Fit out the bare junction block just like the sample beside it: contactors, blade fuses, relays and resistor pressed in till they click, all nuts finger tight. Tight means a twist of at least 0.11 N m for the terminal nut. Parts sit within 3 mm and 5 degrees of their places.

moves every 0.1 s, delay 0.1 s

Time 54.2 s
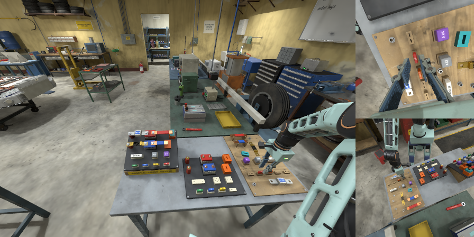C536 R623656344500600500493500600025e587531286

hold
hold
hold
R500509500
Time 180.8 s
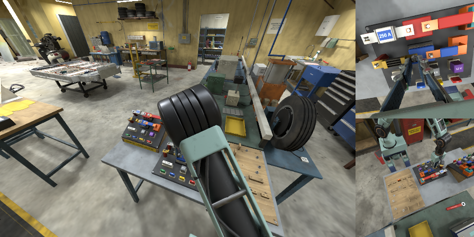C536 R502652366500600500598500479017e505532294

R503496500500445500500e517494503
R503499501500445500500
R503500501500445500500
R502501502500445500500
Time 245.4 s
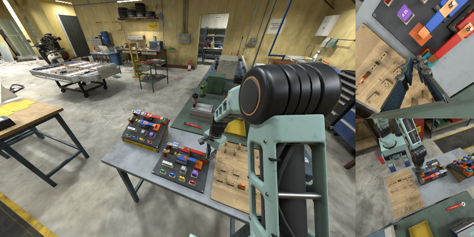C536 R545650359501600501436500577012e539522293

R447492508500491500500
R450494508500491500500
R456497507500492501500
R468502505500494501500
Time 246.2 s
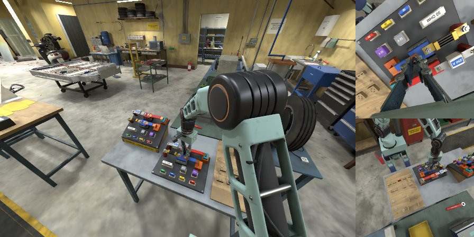C536 R512648364500600500421500561012e527525296

hold
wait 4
R501500500
hold
hold
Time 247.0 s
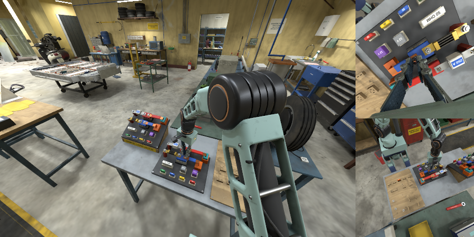C536 R512649364500600500421499562012e527525296

R500500500500500499500
hold
R499501500
R500503499501500499500
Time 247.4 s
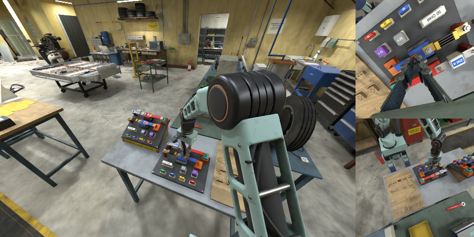C536 R512649364500600500421500562012e527525296

R500503499
R500503500
R500504500
R500504500
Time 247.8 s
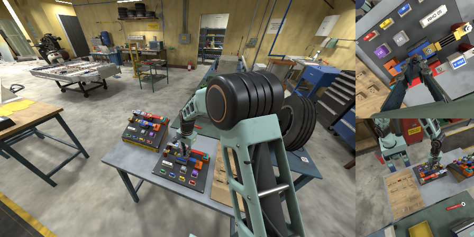C536 R512650364501600501421500562012e526525296

R500504500
R500504500
hold
hold
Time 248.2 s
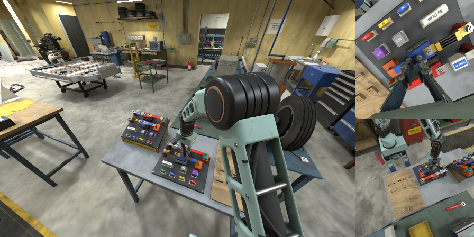C536 R512652364501600501421500562012e526526297

R501501500500524501500e491502499
R501501500499548501500
R500501500499557500500
R500501500500558500500
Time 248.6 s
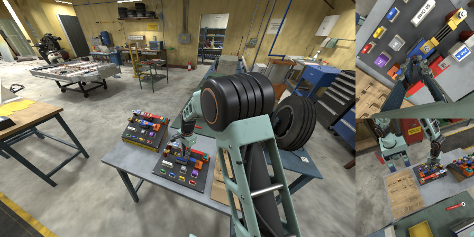C536 R512652364500600500457500590012e522527296

R500501500500558500500
R501501500500557500500e480504497
R501501500500558499500
R501501500500557499500
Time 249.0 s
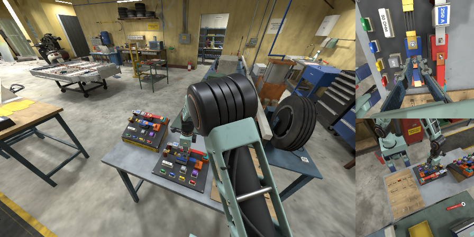C536 R512652364499600501542500591012e514528294

R501501500499558500500
R501501500499558500500e480508497
R501501500500558499500
R501501500500557499500
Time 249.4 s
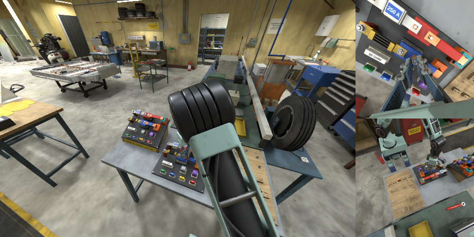C536 R512652364500600500596500527012e506531293

R501501500500558500500
R501501500500558500500e478511497
R500501500500557499500
R500501500500558499500
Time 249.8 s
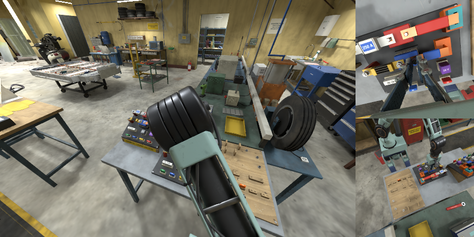C536 R512652364499600500588501453012e500533292

R500501500500558500500
R501501500500558500500e480515497
R500501500500557500500
R500501500500557499500
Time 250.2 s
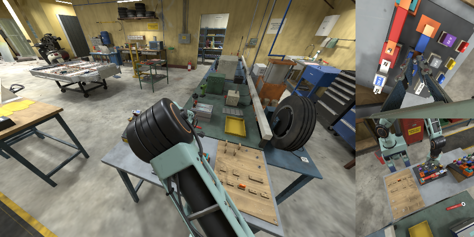C536 R513652363500600500509500400012e490540290

R500501500499558499500
R500501500500558500500e482518498
R500501500500558500500
R500501500500553499500
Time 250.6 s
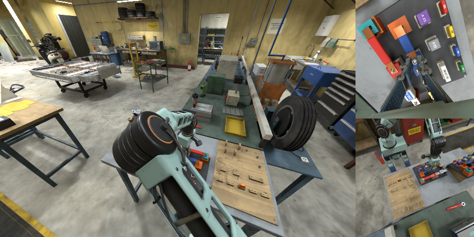C536 R513653363500600500438500422012e484545289

R500501500500533499500
R500501500500512500500
hold
hold
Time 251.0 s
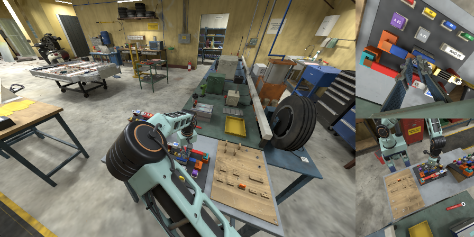C536 R513653363500600500407500463012e481549288

R500501500500500500510
hold
hold
hold
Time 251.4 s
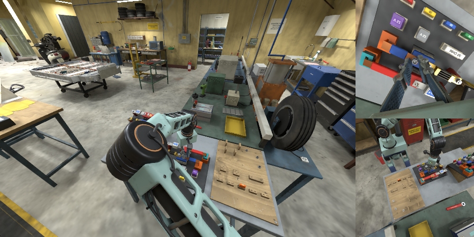C536 R512653363500600500407500463022e481549288

R500498500500486500500e501498500
R500495500500463500500
R500495500500448500500
R501497501500444500500
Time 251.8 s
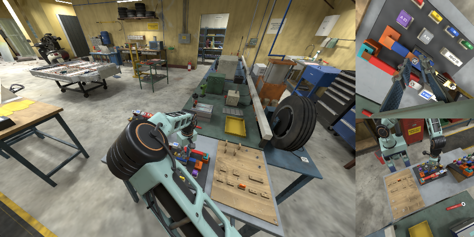C536 R513652363500600499426500432022e484545289

R500499501500443500500e515486502
R500499501500442500500
R500500500500443500500
R500500500500442500500e517486502
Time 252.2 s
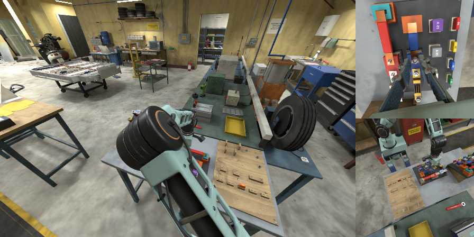C536 R513651364500600500503499400022e492538290

R500500500500442500500
R500500500500442500500
R500500500500442501500e519489503
R500499500500442500500
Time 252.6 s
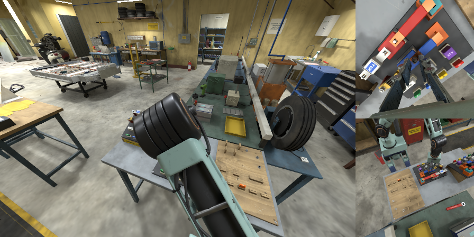C536 R512651364500600500580500439022e500533291

R499500500500443500500
R500500500500443500500
R501500500500443500500e517494503
R500499500500442500500
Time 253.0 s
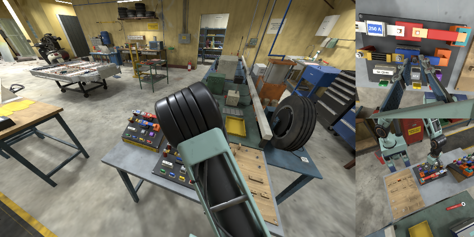C536 R512651364500600500599500511022e506530292

R499500500499443500500
R500500500500442500500
R500500500500442500500e516495504
R500500500500443500500
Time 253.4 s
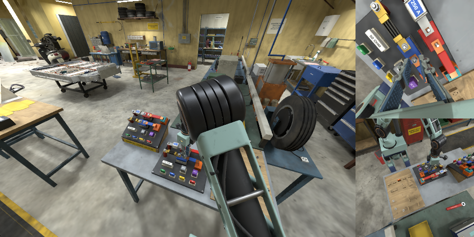C536 R512651364500600500555500583022e514528294

R500501500500443500500
R500502499500443500500e516499504
R500502499500443500500
R500503500500443500500
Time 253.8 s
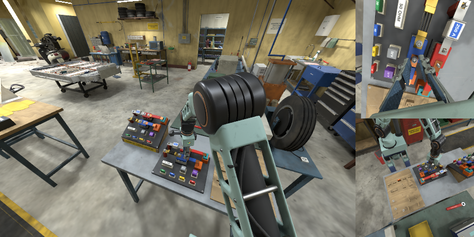C536 R512651364500600501472500596022e521526295

R501502501500455500500
R500501500500479500500
R499500499500495500478
hold
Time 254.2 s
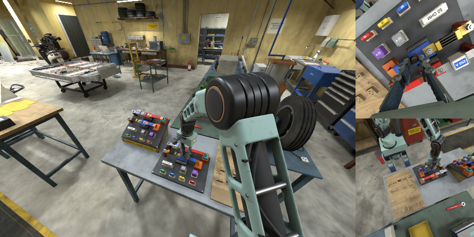C536 R512652364501600501421500562022e526526297

R500500500
hold
hold
hold
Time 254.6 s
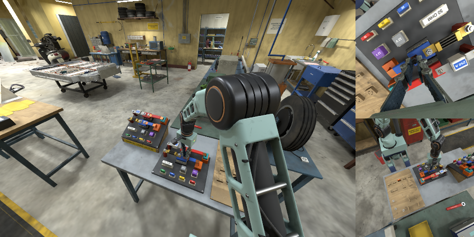C536 R512652364500600501421500561013e527526297

R501500500500513500500e493501499
R501500500500536500500
R500500500500552500500
R500500500500557500500
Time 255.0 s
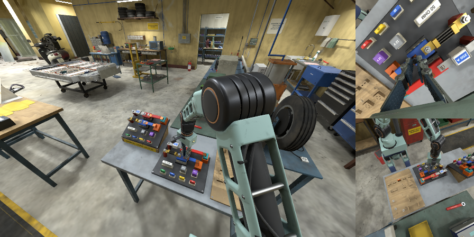C536 R512652364500600501439500579012e524526296

R500500500500558500500e481503497
R501500500500557500500
R501500500500557500500
R501500500500558500500e481505496
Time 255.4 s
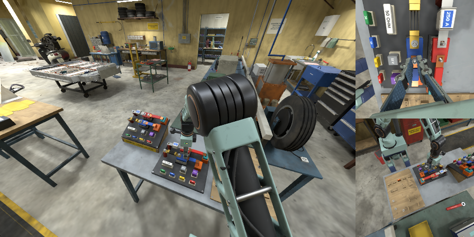C536 R512652364500600500521500598012e517527295

R500500500500558500500
R500500500500558499500
R500500500500557500500
R501500500500558500500e480508497
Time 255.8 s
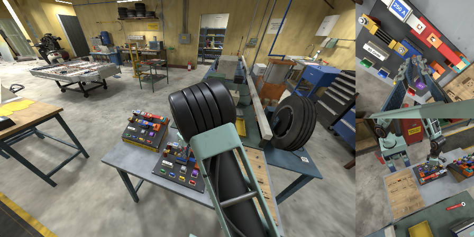C536 R512652364500600500588500547012e509529293

R501500500500557500500
R500500500500557499500
R500500500500557500500e479512497
R500500500500558500500
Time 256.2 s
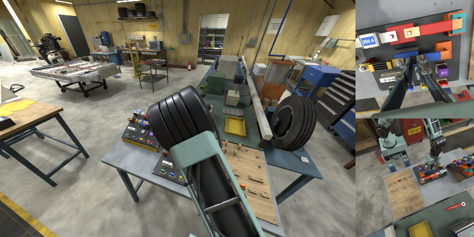C536 R512653364500600500593500463012e501533292

R500500500500558499500
R500500500500558499500
R500500500500557500500e481515498
R501500500500558500500
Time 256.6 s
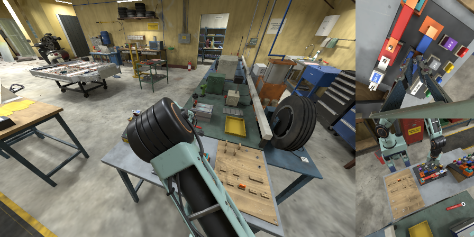C536 R512653363500600500531500405012e493538290

R500500500500557499500
R500500500500558499500e482517498
R500500500500557500500
R500500500500557500500e484518498
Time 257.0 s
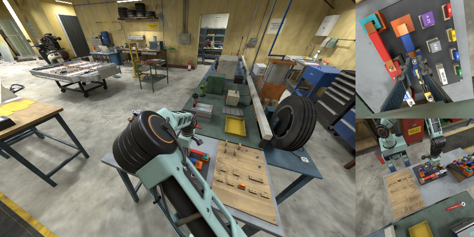C536 R512653363500600500446500416012e485545289

R500500500500545500500
R500500500500522499500
hold
hold
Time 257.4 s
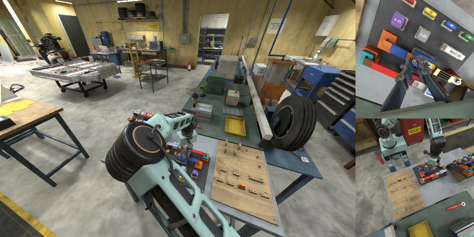C536 R513653363500600500407500463012e480550288

R500500500500500500510
hold
hold
hold
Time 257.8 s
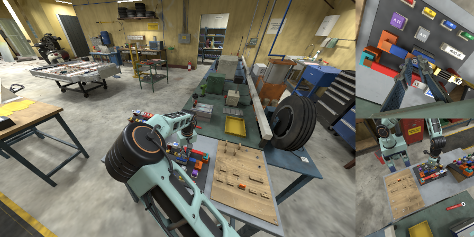C536 R512653363500600500407500463020e480550288

R500500500500496500500
R500498500500476500500
R501496500500454500500e512486501
R501496500500444500500e514484501
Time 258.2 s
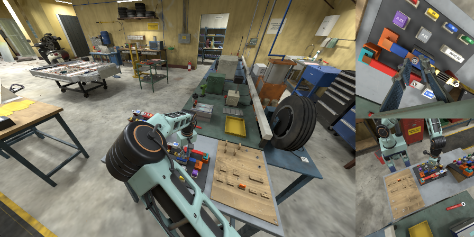C536 R512652363500600500414500449022e481548288

R500498500500442500500e516484502
R499500500500442500500
R500500500500442500500
R500499500500443500500e517486503
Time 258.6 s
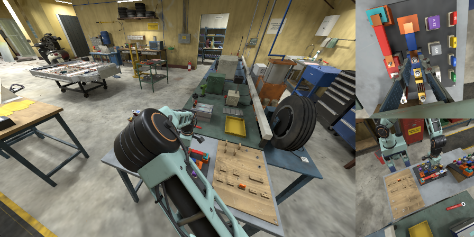C536 R512651363500600500483500402022e488541289

R500499500500443500500
R500500500500443500500
R501500500500442500500e518489504
R501500500500443500500
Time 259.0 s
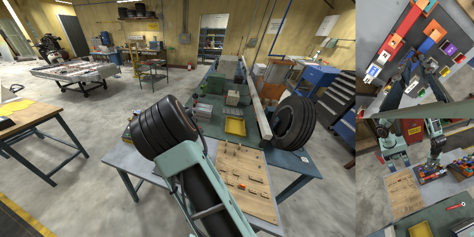C536 R512651364500600500564500423022e496535290

R500500500500443500500
R500500500499442500500
R500500500500442500500e517493503
R499500500500443500500
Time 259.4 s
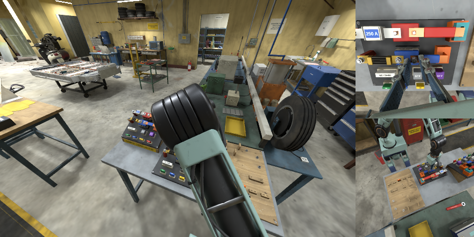C536 R512651364500600500600500500022e505531292

R499499500500442500500
R500500500500442500500
R501500500500443500500e517496503
R500500500500443500500
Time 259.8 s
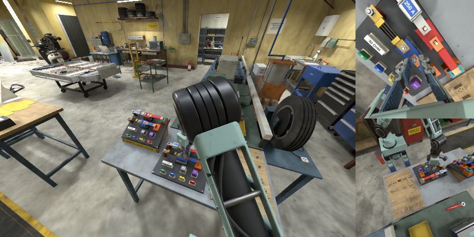C536 R512651364500600500564499577022e512528293

R500500500500443500500
R500501500500443500500
R500503499499442500500e515499505
R500503500499443500500
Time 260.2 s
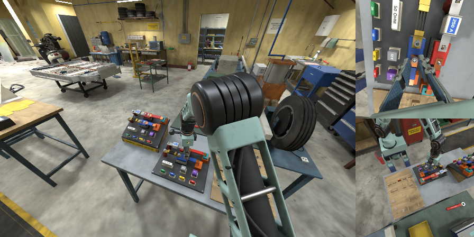C536 R512651364500600501482499598022e520526295

R500503500500447500500
R500501500500467501500
R500500500500488501478
hold
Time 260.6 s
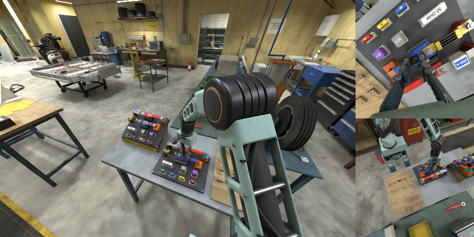C536 R512652364500600500422500562022e526526297

hold
hold
hold
hold
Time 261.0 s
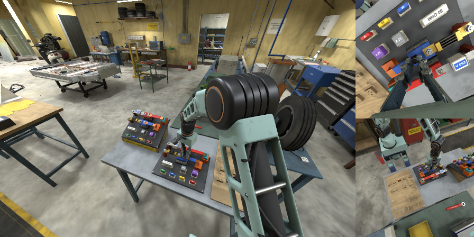C536 R512652364500600500421500561012e526526297

R500500500500504500500
R500500499500525500500e489500498
R500500499500546500500
R500500500500556499500
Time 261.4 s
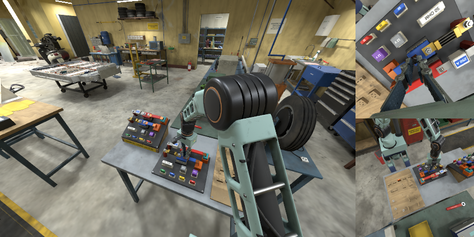C536 R512652364500600500432499573012e525527297

R500500500500557499500
R500500500500557500500e481504496
R500500500500558500500
R500500500500557499500
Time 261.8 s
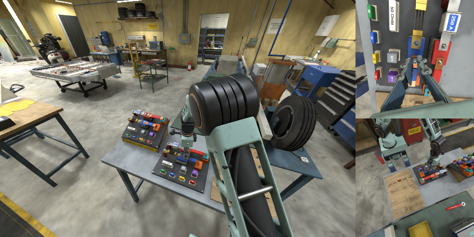C536 R512652364500600500510500599012e517527295

R500500500500558500500
R500500500500557500500e481506497
R500500501500557500500
R500500501500558499500
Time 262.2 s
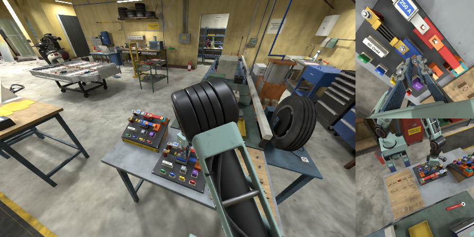C536 R512653364500600500583500556012e509529293

R500500501500558500500e479509497
R500500501500558500500
R500500501500557499500
R501500501500557499500
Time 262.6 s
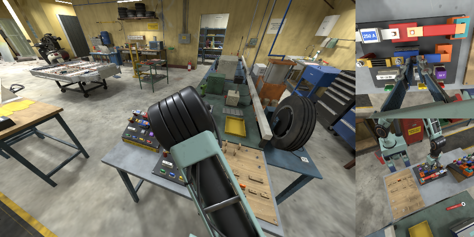C536 R512653363500600500592500462012e499534292

R501500501500557500500e480513496
R501500500500558500500
R501500500500558499500
R501500500500558499500
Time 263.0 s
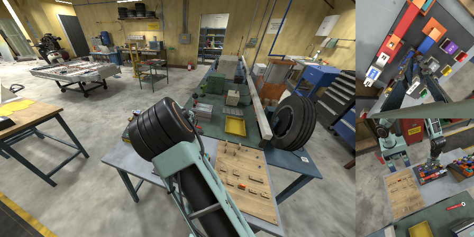C536 R512653363499600499530500405012e491539290

R501500500500557499500e481516497
R501500500500557499500
R501500500500557499500
R501500500500557499500e483518498
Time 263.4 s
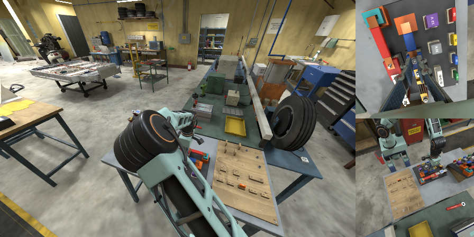C536 R512653363500600500456500410012e486544289

R501500500500554499500
R501500500500534499500
R501500500500512500500
hold
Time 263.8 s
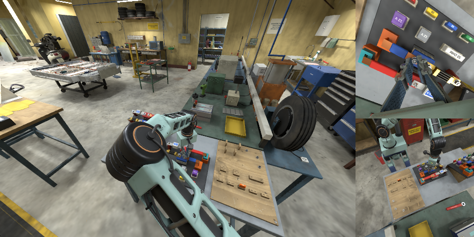C536 R513653363500600500408500461012e480550289

hold
R500500500500500499510
hold
hold
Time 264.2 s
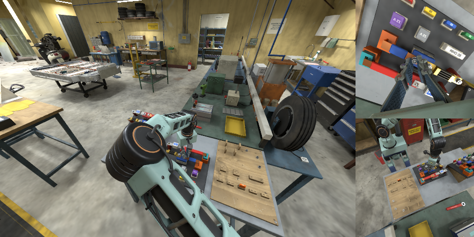C536 R513653363501600500407500463015e480550288

hold
R500499499499486500500
R500496499499463500500e508490501
R500495500500448501500e512485500
